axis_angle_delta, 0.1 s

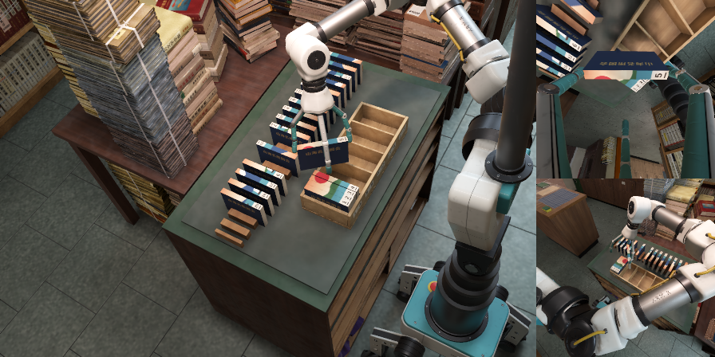R 456 -20 247, -19 23 -95, -97 -17 15, 154, tips 0 -88 200, 76 45 200, -64 37 203. Base. Camera -18 717 1397, 40 -42 -81, -84 -52 -15

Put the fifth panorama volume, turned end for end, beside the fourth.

position: -1.6 0.2 0.0; rotation: 0.00 0.00 -1.00 26.0; gripper: 13.8; thumb: 0.0 0.8 0.1; index: -0.8 -1.2 0.2; middle: 0.0 0.0 0.0
base: 0.0 0.0 0.0
